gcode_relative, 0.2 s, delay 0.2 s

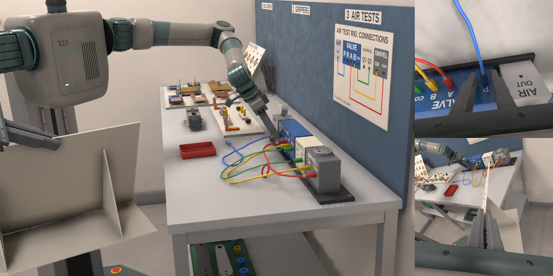R 524 -424 1163, 14 86 -49, 76 -41 -50, 3. L 597 464 929, 37 31 -88, -65 76 0, 32. Base. Camera 1332 -977 1450, -56 77 -31, 82 57 -6

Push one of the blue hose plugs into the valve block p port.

T1 G91 G1 X0.0 Y0.0 Z0.0 A0.0 B0.0 C0.0 S0.0
T2 G91 G1 X-2.0 Y-1.2 Z5.9 A0.0 B0.0 C0.0 S33.6
